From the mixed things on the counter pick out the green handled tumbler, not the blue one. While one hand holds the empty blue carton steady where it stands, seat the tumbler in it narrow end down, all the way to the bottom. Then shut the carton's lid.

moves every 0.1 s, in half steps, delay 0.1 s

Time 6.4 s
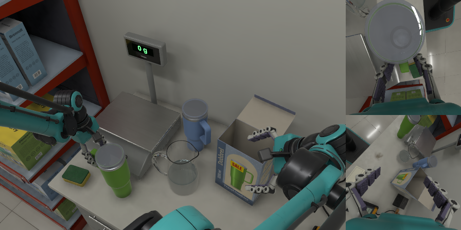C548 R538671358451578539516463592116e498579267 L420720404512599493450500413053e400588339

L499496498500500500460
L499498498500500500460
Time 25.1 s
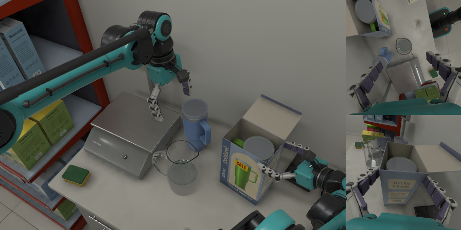C548 R563707389440535572577501564113e533630290 L490663404511599491437500423116e420583324

R483496498
hold
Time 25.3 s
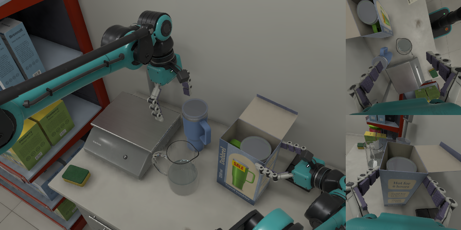C548 R562707389438534571576501565113e533630290 L490663404512599490437500423116e420583324

hold
R496496499
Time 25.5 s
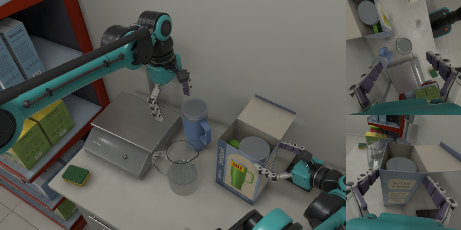C548 R561707389438534571575501566113e533630290 L490663404512599491437500423116e420583324

R496496499499498502500
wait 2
R496498499501498502510
hold
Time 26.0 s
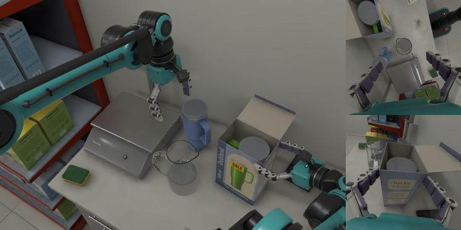C548 R561707389438534571575501566113e533630290 L490663404512599491437500423116e420583324

hold
R498496499498500501500
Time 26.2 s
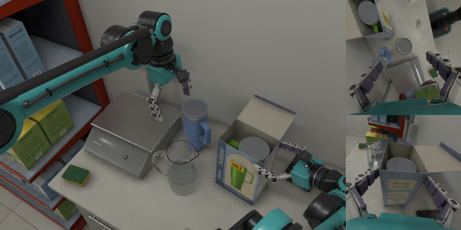C548 R561707389437533570575501566116e533630290 L490663404512599491437500423116e420583324

R498496499
hold
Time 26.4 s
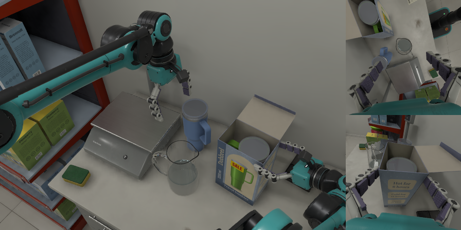C548 R561708389437533570575502566116e533630290 L490663404512599490437500423116e420583324

hold
hold
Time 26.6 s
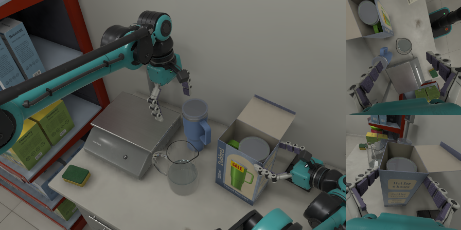C548 R561708389437534570575502566116e533630290 L490663404512599491437500423116e420583324

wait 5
R503494495
R509492487
R519486478
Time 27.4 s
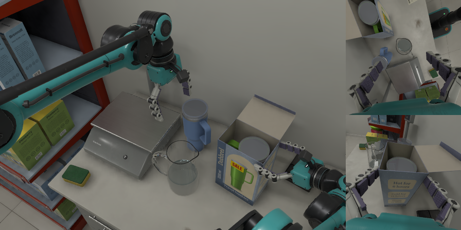C548 R561707389437534570575502566116e533630290 L490663404512599490437500423116e420583324

R529482468
R540478463
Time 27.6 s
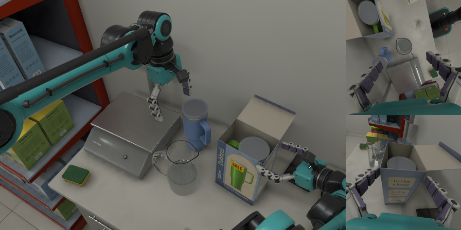C548 R564706386437534570575502566116e534630288 L490663404512599490437500423116e420583324

R546476463
R543478468
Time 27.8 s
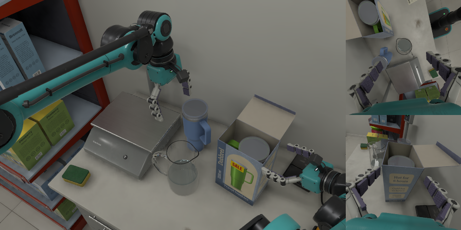C548 R568704383437534570575502566116e535630287 L490663404512599490437500423116e420583324

R533484477
R517490487
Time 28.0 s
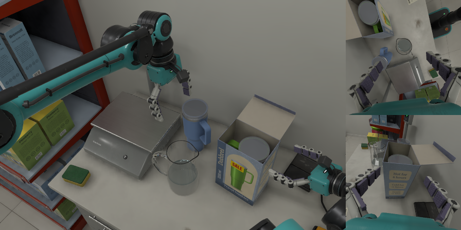C548 R571703381437534570575502566116e536630286 L490663404512599491437500423116e420583324

hold
hold
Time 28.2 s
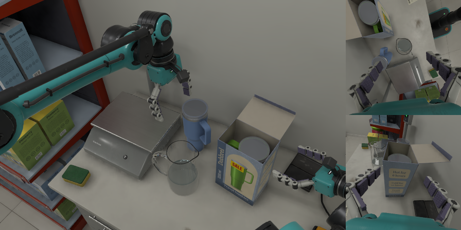C548 R572703380437534570575502566116e537631285 L490663404512599491437500423116e420583324

hold
R501496504500504500491
R506498509499508498466
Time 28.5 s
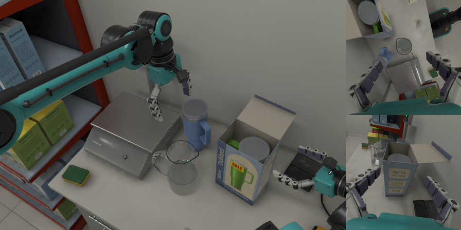C548 R572703380437534570575502566116e537631285 L490663404512599490437500423116e420583324

R514498515497516497500
R522500521495524495460
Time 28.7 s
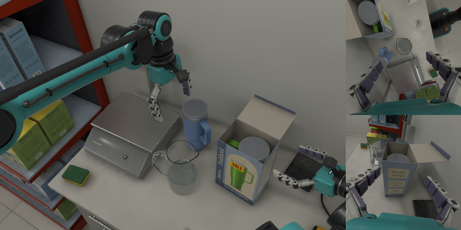C548 R573703381439534572577502564108e537630285 L490663404512599491437500423116e420583324

R527502526495530495460
R530502529495534495460
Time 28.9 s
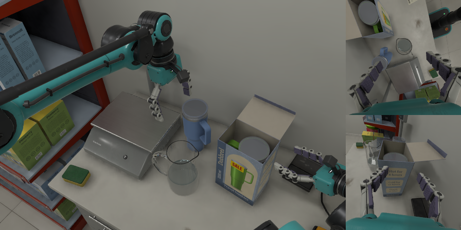C548 R575703383443535574580502560074e536629285 L490663404511599491437500423116e420583324

R531502531495536495468
R532502535493534496470
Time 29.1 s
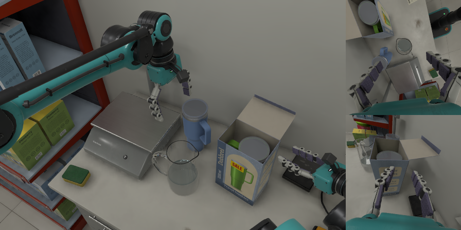C548 R578704385451537579585502553040e536627285 L490663404512599491437500423116e420583324

R530508544495530495500
R527512557495524495483
